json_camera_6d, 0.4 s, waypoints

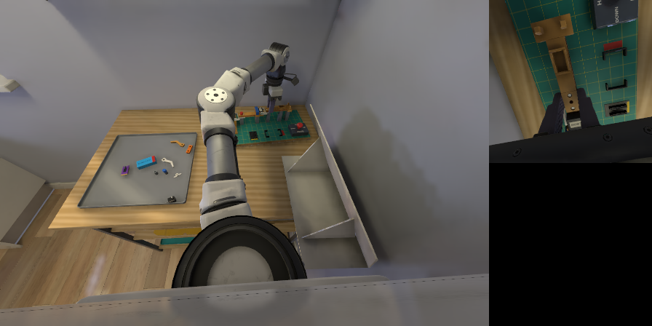R 121 -257 766, 0 59 81, 15 80 -58, 22. Base. Head -3 54. Camera 570, 0 -58 -81
{"arm": {"position": [0.121, -0.257, 0.766], "rotation": [0.989, -0.122, 0.089, 0.151, 0.800, -0.581], "gripper": 0.022}, "base": [0.000, 0.000, 0.000], "head": [-0.058, 0.949]}

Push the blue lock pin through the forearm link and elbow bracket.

{"arm": {"position": [0.121, -0.257, 0.767], "rotation": [0.988, -0.122, 0.091, 0.152, 0.797, -0.585], "gripper": 0.037}, "base": [0.000, 0.000, 0.000], "head": [-0.058, 0.948]}
